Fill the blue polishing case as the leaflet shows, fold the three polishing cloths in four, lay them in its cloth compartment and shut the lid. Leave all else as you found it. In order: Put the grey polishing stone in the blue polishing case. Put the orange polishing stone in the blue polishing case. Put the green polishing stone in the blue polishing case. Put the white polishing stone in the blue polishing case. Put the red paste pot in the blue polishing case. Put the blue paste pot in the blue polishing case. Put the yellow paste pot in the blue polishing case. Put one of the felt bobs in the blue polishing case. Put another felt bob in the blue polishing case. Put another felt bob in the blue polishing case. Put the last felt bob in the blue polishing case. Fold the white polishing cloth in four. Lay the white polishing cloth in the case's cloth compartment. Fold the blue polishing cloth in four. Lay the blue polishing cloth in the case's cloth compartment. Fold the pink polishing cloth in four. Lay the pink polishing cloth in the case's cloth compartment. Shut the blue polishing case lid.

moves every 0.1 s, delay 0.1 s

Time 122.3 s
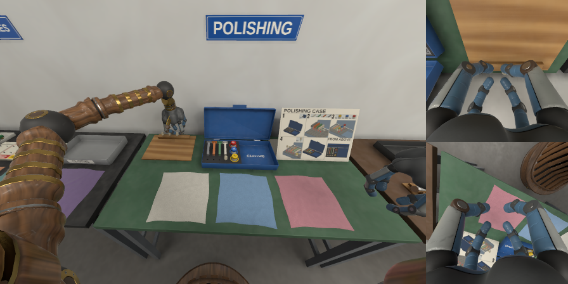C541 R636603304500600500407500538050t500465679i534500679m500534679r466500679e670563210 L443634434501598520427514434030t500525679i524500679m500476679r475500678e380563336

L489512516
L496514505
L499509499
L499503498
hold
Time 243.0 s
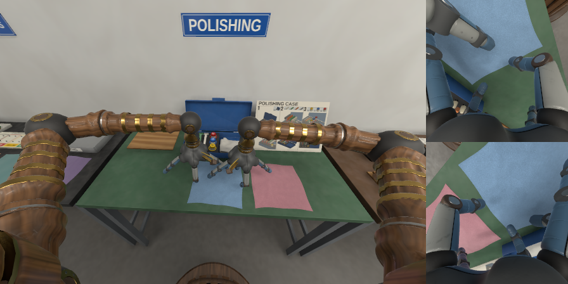C541 R533647352500600500490500599078t500452679i646500658m500549679r354500658e632575323 L482646356500600499511499401077t500549679i646500658m500452679r354500658e381567336

R499514499e498511500 L502517499501501500500
R499510498e499510500 L500513498
Re500504500 L499506499
hold
R500499499
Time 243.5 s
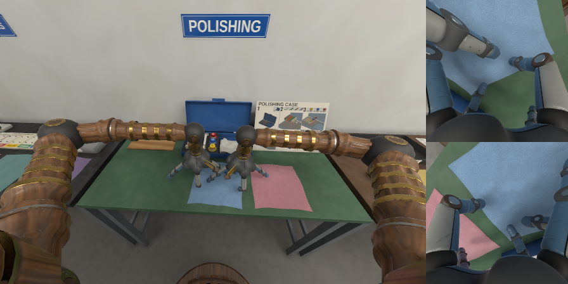C541 R532654351500600500490500599078t500452679i646500658m500549679r354500658e632578323 L483654357500600500510500400077t500549679i646500658m500452679r354500658e381571336

hold
hold
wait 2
R501500499
hold
hold
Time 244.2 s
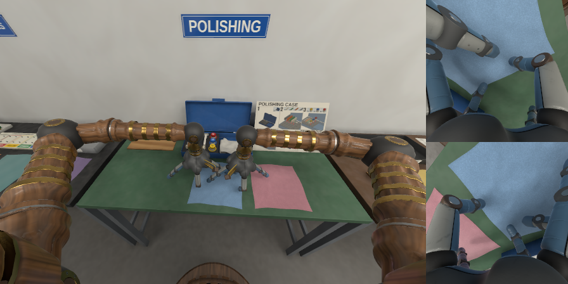C541 R532654352500600500490500599078t500452679i646500658m500549679r354500658e632578323 L483654357500600500510500400077t500549679i646500658m500452679r354500658e381571336

hold
R500501499500501500500 L501502499
R500503499 L501504499
R500504499 L501505499
R499504499 L500504499
R499503498 L500503499
